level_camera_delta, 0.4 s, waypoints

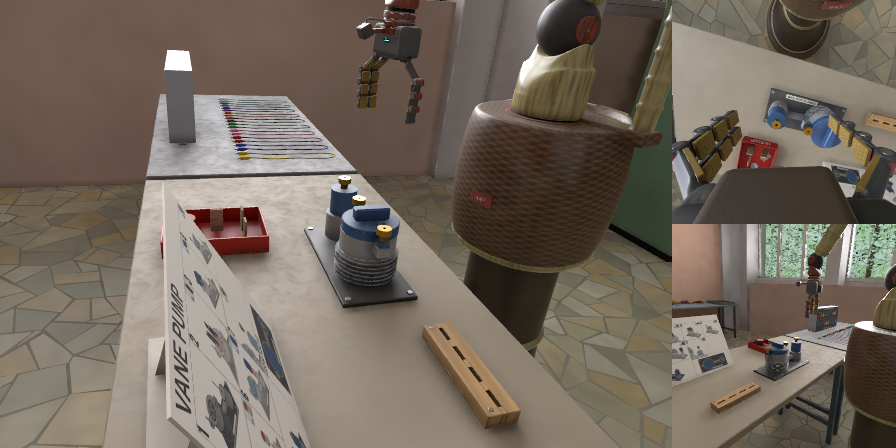R 125 224 1027, -1 100 0, 56 1 -83, 132. Base. Camera 515, 3 43 90, 100 -7 0

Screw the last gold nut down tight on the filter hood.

done
